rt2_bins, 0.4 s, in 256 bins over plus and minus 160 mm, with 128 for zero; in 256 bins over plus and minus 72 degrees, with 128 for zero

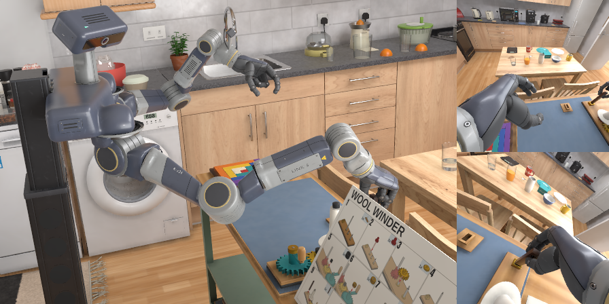R 690 -434 152, -1 15 -99, 100 0 -1, 7, tips 15 33 124, 24 55 125, 5 54 126, -10 42 56, -22 42 51. L 590 38 358, 9 -65 -76, -99 -14 0, 50, tips 15 -15 124, 24 -79 125, 6 -80 125, -10 -40 66, -22 -39 59. Base. Camera 25 -1522 782, 25 90 -35, 95 -29 -7

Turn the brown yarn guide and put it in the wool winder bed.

0 129 128 124 127 128 127 255 128 128 128 128 127 127 128 128 128 128 128 128 128 128 128 128 128 128 128 128 128 123 128 128 128 128 128 128 128 128 128 128 128 128 128 128 128 128 128 128
